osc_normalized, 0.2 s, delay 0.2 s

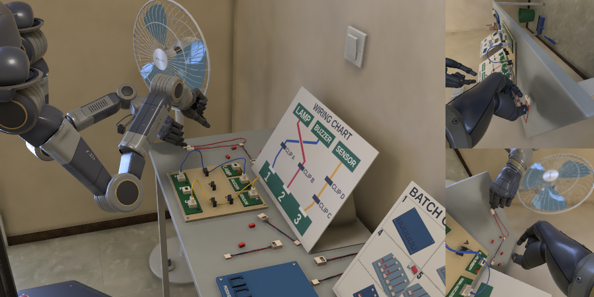R 559 45 169, 67 -1 -74, 1 100 0, 10, tips 15 29 125, 15 65 125, 7 43 75, -10 40 66, -21 39 60. L 521 194 31, 80 3 -60, -3 100 0, 10, tips 15 -28 125, 15 -64 126, 6 -44 74, -10 -40 66, -21 -39 60. Base. Camera 210 -1248 814, 26 84 -48, 96 -30 1

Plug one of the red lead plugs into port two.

[0.000, 0.000, 0.000, 0.000, 0.000, 0.000, 0.78, 0.000, 0.000, 0.000, 0.000, 0.000, 0.000, 0.000, 0.000, 0.000, 0.000, 0.000, 0.000, 0.000, 0.000, 0.000, 0.024, -0.003, -0.033, 0.001, -0.014, 0.001, 0.79, 0.000, 0.000, 0.000, 0.000, 0.000, 0.000, 0.000, 0.000, 0.000, 0.000, 0.000, 0.000, 0.000, 0.000, 0.000, 0.000, 0.000, 0.000]
